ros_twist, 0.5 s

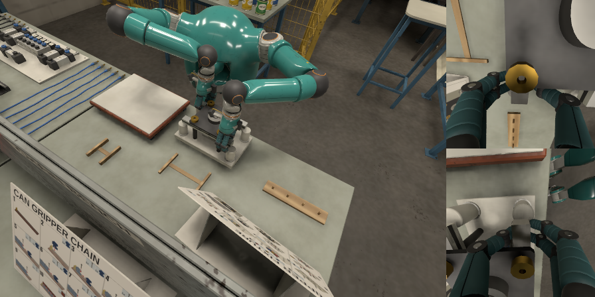R 368 32 106, 0 -2 -100, -96 29 0, 15, tips 0 -14 144, 12 22 147, -12 14 146. L 522 169 105, 0 1 -100, -96 29 0, 30, tips 0 24 145, 12 -23 147, -12 -24 147. Base. Camera 1064 241 765, -61 -9 -79, -26 96 8

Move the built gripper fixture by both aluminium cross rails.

right_twist: {linear: {x: 0.000, y: 0.000, z: 0.000}, angular: {x: 0.00, y: 0.00, z: 0.00}}
right_gripper: {position: 0.000}
right_thumb: {thumb_x: 0.000, thumb_y: 0.000, thumb_z: 0.000}
right_index: {index_x: 0.000, index_y: 0.000, index_z: 0.000}
right_middle: {middle_x: 0.000, middle_y: 0.000, middle_z: 0.000}
left_twist: {linear: {x: 0.000, y: 0.000, z: 0.000}, angular: {x: 0.00, y: 0.00, z: 0.00}}
left_gripper: {position: 0.018}
left_thumb: {thumb_x: 0.000, thumb_y: -0.015, thumb_z: 0.000}
left_index: {index_x: 0.000, index_y: 0.014, index_z: 0.000}
left_middle: {middle_x: 0.000, middle_y: -0.006, middle_z: 0.001}
cmd_vel: {linear: {x: 0.000, y: 0.000}, angular: {z: 0.000}}
